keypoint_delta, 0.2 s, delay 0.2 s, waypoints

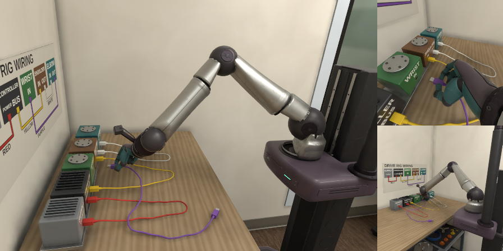R -233 503 802, -53 84 -10, -21 -2 98, 4, tips 19 33 107, 19 59 109, 7 45 63, -10 43 56, -20 38 54. Base. Camera 1380, 3 37 93, 100 -7 0

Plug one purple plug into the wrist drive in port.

R462522498500500501500500491t502522485i505477484m500500500r500500500l500501500 B500500500
